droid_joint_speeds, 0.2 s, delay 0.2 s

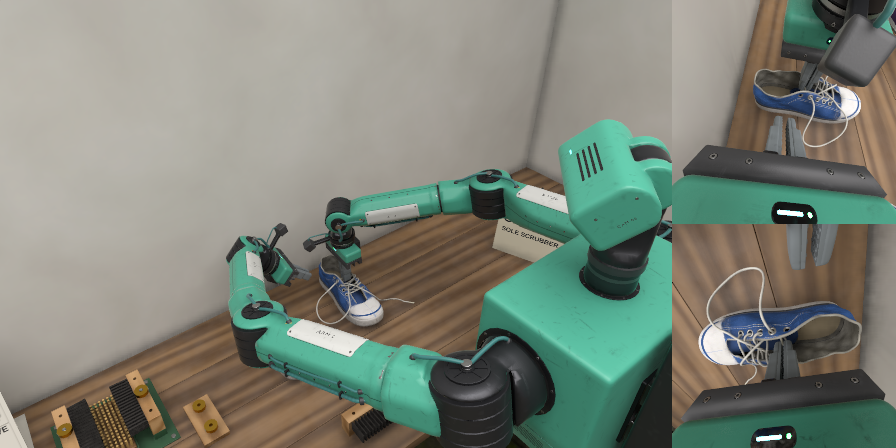R joints 81 3 -99 52 -94 80 -35, 720 -3 75, 0 -6 -100, 100 -8 0, 2. L joints 76 22 -93 45 -43 66 -90, 766 100 103, -6 -75 -66, -100 10 -1, 7. Torso joints 640. Base. Camera -200 650 1073, 67 -46 -59, -58 -81 -3

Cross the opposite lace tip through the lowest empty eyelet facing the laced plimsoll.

[0.05, 0.13, 0.13, 0.09, 0.09, -0.06, -0.07, 1.00, 0.01, -0.01, -0.01, -0.01, -0.01, 0.01, 0.00, 0.91, 0.000, 0.000, 0.000, 0.00]
